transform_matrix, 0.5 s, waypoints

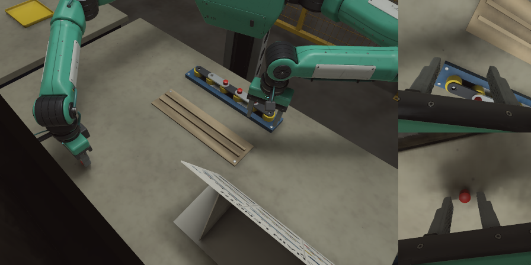R 777 -205 29, 0 0 -100, -29 -96 0, 36. L 458 233 112, -1 -1 -100, 0 -100 1, 70. Base. Camera 1029 284 742, -55 -25 -80, -44 90 2
right matrix: 0.956 -0.292 0.000 0.777 -0.292 -0.956 -0.004 -0.205 0.001 0.004 -1.000 0.029; gripper: 0.036
left matrix: 1.000 0.001 -0.009 0.458 0.001 -1.000 -0.006 0.233 -0.009 0.006 -1.000 0.112; gripper: 0.070
base: 0.000 0.000 0.000

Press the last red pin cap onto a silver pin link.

right matrix: 0.955 -0.295 0.000 0.778 -0.295 -0.955 -0.004 -0.206 0.002 0.004 -1.000 0.015
left matrix: 1.000 0.001 -0.008 0.458 0.001 -1.000 -0.005 0.233 -0.008 0.005 -1.000 0.112
